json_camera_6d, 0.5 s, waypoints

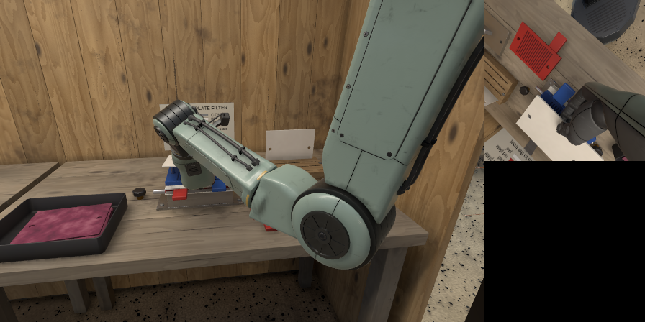R -112 10 761, -13 -14 98, 20 97 16, 0, tips 20 47 147, 25 65 150, 5 62 149, -16 60 145. Base. Camera 1261, 0 -93 -37
{"arm": {"position": [-0.112, 0.010, 0.761], "rotation": [0.971, -0.220, 0.098, 0.203, 0.966, 0.161], "gripper": 0.000, "thumb": [0.020, 0.047, 0.147], "index": [0.025, 0.065, 0.150], "middle": [0.005, 0.062, 0.149], "ring": [-0.016, 0.060, 0.145]}, "base": [0.000, 0.000, 0.000]}

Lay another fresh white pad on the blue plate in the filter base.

{"arm": {"position": [-0.112, 0.017, 0.763], "rotation": [0.971, -0.219, 0.099, 0.202, 0.966, 0.160], "gripper": 0.000, "thumb": [0.019, 0.077, 0.133], "index": [0.026, 0.045, 0.141], "middle": [0.006, 0.055, 0.145], "ring": [-0.016, 0.059, 0.145]}, "base": [0.000, 0.000, 0.000]}
